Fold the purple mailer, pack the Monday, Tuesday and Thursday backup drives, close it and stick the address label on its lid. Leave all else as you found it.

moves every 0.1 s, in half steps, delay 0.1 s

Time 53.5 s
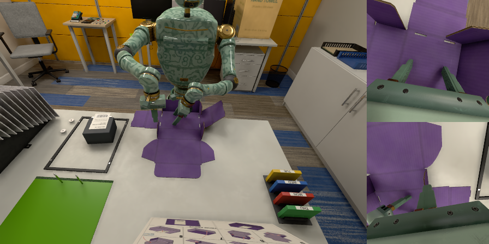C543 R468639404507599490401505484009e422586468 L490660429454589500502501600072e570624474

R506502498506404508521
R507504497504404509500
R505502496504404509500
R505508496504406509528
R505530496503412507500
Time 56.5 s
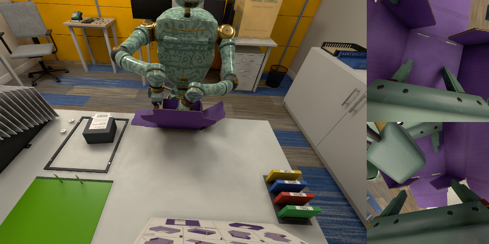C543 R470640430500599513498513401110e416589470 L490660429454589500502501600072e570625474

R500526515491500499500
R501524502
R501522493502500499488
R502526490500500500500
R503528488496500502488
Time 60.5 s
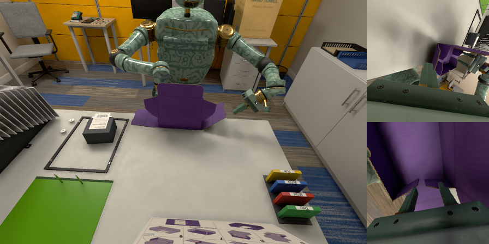C543 R473644430500600491498491400052e412593473 L566636420430572501429430506000e620603489

L439562500
L441550499
L441502499498500501500
L442452501494500502514
L454440498483500501500
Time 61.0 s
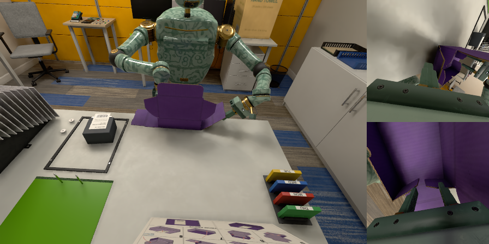C543 R473644430500600492498491400052e412593473 L552646420430572501429430507000e615609487

L464458496474500500531
L460482493470500502500
L449500493472500505522e489532511
L437512494475500507500
L432522499480500504500
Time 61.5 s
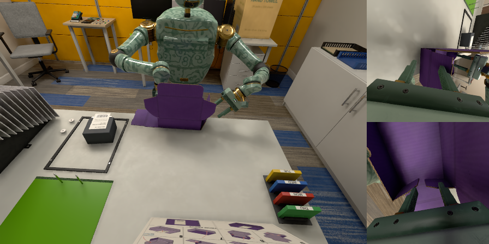C543 R473644430500600491498491400052e412593473 L540637419429569486430432521062e615611488

L435530501486498493500
L445530504491494480500
L450522506494490470497
L453514507495486463505
L467516505495486463500
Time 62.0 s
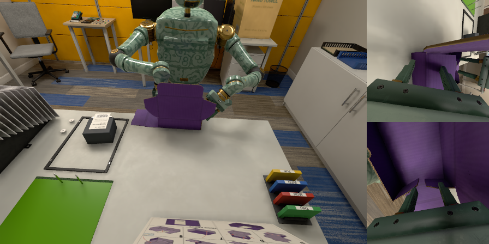C543 R474644430500600491498491400052e412593473 L525643419438574474422443527059e608615485

L484524503495486467500
L496532502495488472497
L501534502493490475493
L505536502492490475500
L510534502492488475490
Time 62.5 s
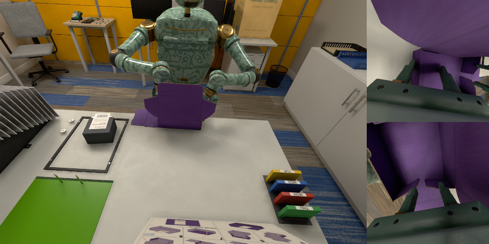C543 R474644430500600491498491400052e412593473 L520649420464586464407469519060e600614478

L512528503492488475500
L512524503490488476486
L513516501490488476500
L513508499491488478489
L516502496491492484500
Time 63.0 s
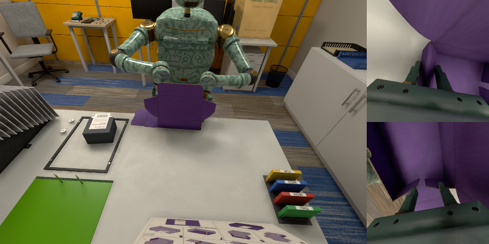C543 R473644430500600491498491400052e412593473 L523655421488587453401491510037e596616477

L517502493492494491490
L515502494495496493474
hold
R496518502 L505504496
hold
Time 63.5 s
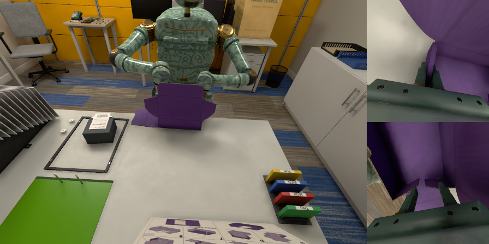C543 R473644430500600492498492400052e412593473 L526654421497585447400500505009e595616476

hold
R496496500 L500506496501500502497
R493474503504504498500
R469454520509522490500
R445448539516542480497 L500506500501500502509
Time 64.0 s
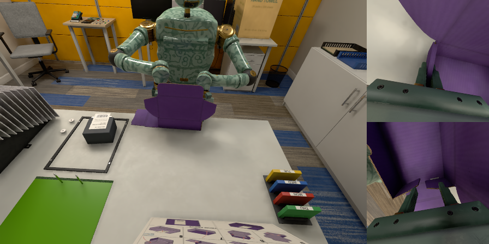C543 R473642430500600493497493400052e411592473 L526654420498585447400501505009e594616476

R434470543519558472500 L500510500
R436492543522566469500 L500514500500500500509
R437506542525570467497 L500520500501500502509
R438506539525568467500 L500522500
R438506537523568468497 L500520500
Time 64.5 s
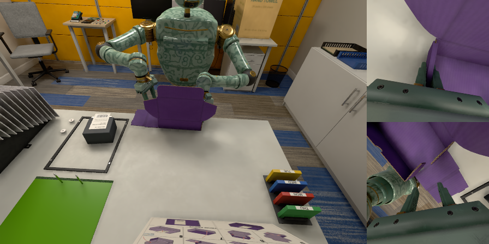C543 R457636440523597504449515415046e390589486 L526656420498584446400501505009e594616476

R440508537523570466500 L499520503
R442520538523570466497 L499522503
R446532536523568468500 L499524503
R448544535523568468497 L498526501
R449552535522568469500 L498526501
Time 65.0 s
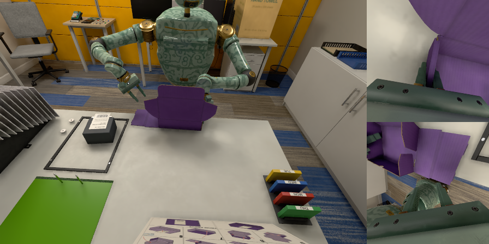C543 R441640450553585499420549467040e372591511 L527658420498585447400501505010e594617477

R449554535522566469497
R450550530520562470500
R468532516514540481497 L500524500496502502509
R489512505506516493500
R501502497500502500497
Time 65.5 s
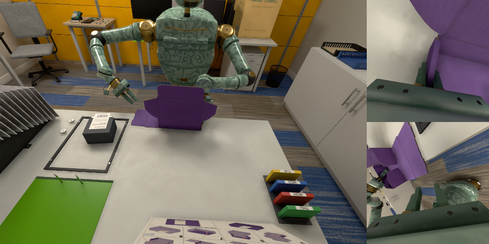C543 R428652458567571480432570520031e366588532 L526658420498585448400501505010e594617477

R501500497
R501500497500500500497
hold
R501500497500500500497
hold
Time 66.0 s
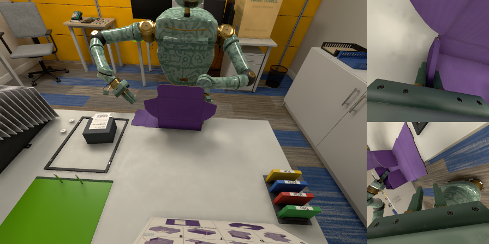C543 R428653458567571479432570521025e366588532 L526658420498586449400501505010e594617477

R500500500500500500497
hold
R501500497500500500497
R501500497
R501500497500500500497
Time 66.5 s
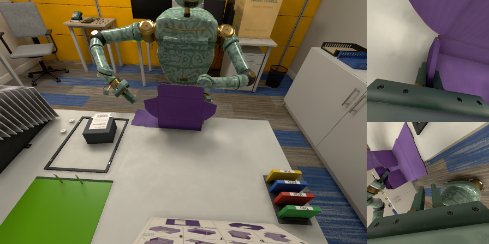C543 R428653458567571479432571521016e366588532 L526658420498586449400501505010e594617477

hold
R500500500500500500497
hold
R501500497501500502497
R501500497
